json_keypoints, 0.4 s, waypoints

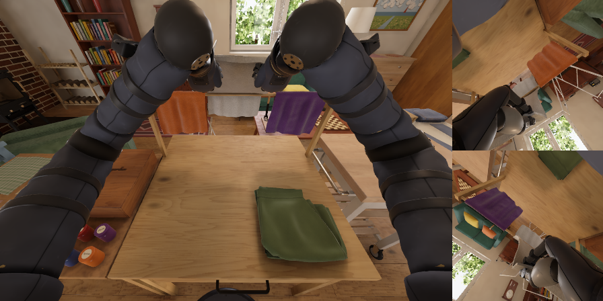R 586 -125 1349, 99 -1 17, 17 0 -99, 0, tips 16 37 125, 21 49 125, 7 48 126, -12 47 122, -27 49 109. L 587 66 1349, 98 -1 18, -18 0 98, 0, tips 16 -40 125, 21 -52 126, 6 -48 126, -12 -49 123, -28 -50 109. Base. Head 0 41. Camera 133 0 1437, 75 0 -66, 0 -100 0
{"right": {"points": [467.5, -123.8, 1328.5, 584.0, -124.8, 1358.8, 587.4, -124.9, 1339.1], "thumb": [15.7, 37.0, 124.8], "index": [21.2, 48.7, 125.1], "middle": [6.8, 48.5, 125.9], "ring": [-12.4, 46.8, 121.5], "little": [-27.2, 49.0, 109.2]}, "left": {"points": [468.6, 67.3, 1328.2, 585.0, 66.4, 1359.2, 588.5, 66.4, 1339.6], "thumb": [15.6, -39.6, 125.2], "index": [20.9, -51.9, 126.0], "middle": [6.3, -48.3, 125.7], "ring": [-12.5, -48.8, 122.7], "little": [-27.9, -49.6, 108.8]}, "base": [0.0, 0.0, 0.000], "head": [0.000, 0.722]}

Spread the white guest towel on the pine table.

{"right": {"points": [468.7, -124.2, 1327.9, 585.2, -125.3, 1358.2, 588.6, -125.3, 1338.5], "thumb": [19.7, 75.5, 104.4], "index": [18.3, 27.7, 114.0], "middle": [4.9, 36.6, 118.8], "ring": [-12.3, 46.4, 121.2], "little": [-27.6, 49.7, 109.2]}, "left": {"points": [469.1, 67.3, 1328.6, 585.6, 66.5, 1359.2, 589.1, 66.4, 1339.5], "thumb": [20.3, -78.8, 103.8], "index": [19.2, -30.7, 115.7], "middle": [4.8, -36.7, 119.5], "ring": [-12.1, -47.8, 122.0], "little": [-27.8, -49.5, 108.7]}, "base": [0.1, 0.0, 0.000]}
